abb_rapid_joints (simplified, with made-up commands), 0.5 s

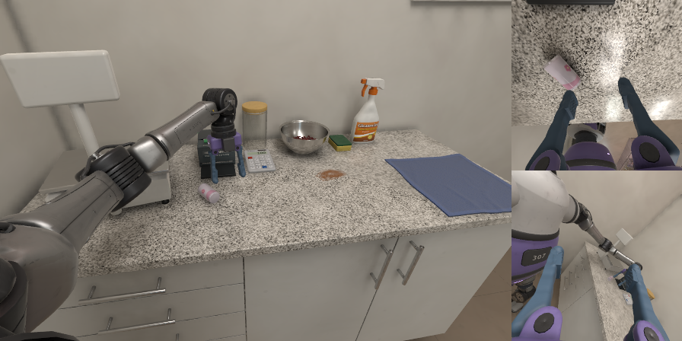R joints 49 27 -13 108 -48 88 -59, 367 -121 370, -43 90 -7, 81 42 41, 100. L joints 66 46 -43 54 -113 107 60, 573 487 82, -7 -13 -99, 86 -51 0, 68. Torso joints 275. Camera 113 52 487, 69 50 -53, 59 -81 0
T_ROB_R: MoveAbsJ [48.6,26.7,-12.6,107.7,-47.5,88.3,-58.9], v10, fine, tool0;
T_ROB_R: g_MoveTo 100.0;
T_ROB_L: MoveAbsJ [66.1,45.9,-42.9,54.5,-113.3,107.1,59.7], v10, fine, tool0;
T_ROB_L: g_MoveTo 68.0;
Set_torso [275.1];

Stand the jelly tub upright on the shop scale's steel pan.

T_ROB_R: MoveAbsJ [48.6,26.7,-12.6,107.7,-47.5,88.4,-58.9], v10, fine, tool0;
T_ROB_L: MoveAbsJ [62.8,54.4,-38.8,57.3,-110.4,107.2,70.4], v150, fine, tool0;
